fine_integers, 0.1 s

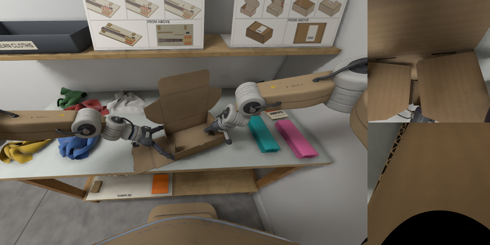R 478 -169 808, 43 9 -90, -21 98 0, 5, tips 0 -14 130, 0 7 128. L 412 47 828, 15 -75 -65, 98 20 0, 126, tips 0 83 141, 0 -83 142. Base. Head -3 49. Camera 105 -4 1308, 65 -3 -76, -5 -100 0
47835,-16935,80787,-2776,26778,649,497,0,-1432,13015,0,725,12806,41201,4677,82759,15084,18408,-7007,12610,0,8285,14146,0,-8313,14153,0,0,0,-508,8516

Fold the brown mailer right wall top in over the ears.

47717,-16715,80777,-2740,26784,668,0,0,-22,12130,0,-693,11877,41164,5122,82828,14881,18523,-6951,12610,0,9836,12878,0,-9769,13140,1,-7,1,-514,8517
